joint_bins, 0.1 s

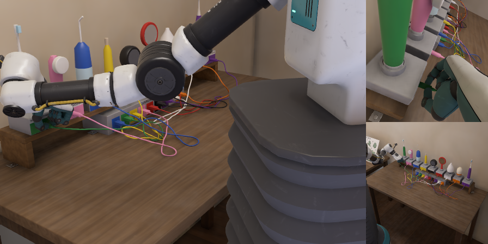R joints 41 14 43 -28 -95 130, 507 -494 95, 21 -20 -96, -70 -71 0, 0, tips 14 36 106, 18 55 110, 7 45 62, -10 44 56, -22 42 51. Torso joints 427. Base. Camera 329 592 533, -14 -92 -38, -99 15 -1

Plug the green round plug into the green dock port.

127 128 129 128 128 128 0 128 128 128 128 128 128 128 128 128 128 128 128 128 128 128 128 128 128 128
